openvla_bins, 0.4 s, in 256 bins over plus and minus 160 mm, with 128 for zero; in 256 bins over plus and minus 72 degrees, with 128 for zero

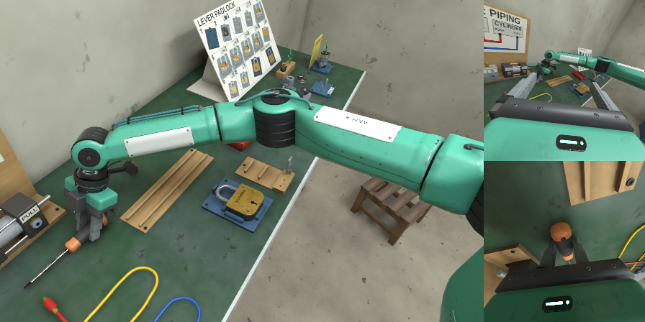R -347 156 745, -25 87 42, 84 42 -35, 33. L -109 206 294, -22 -64 73, 97 -22 11, 110. Base. Camera 675, 7 -71 -70

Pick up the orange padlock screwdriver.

130 115 116 128 128 128 0 128 128 128 128 128 128 255 128 128 128
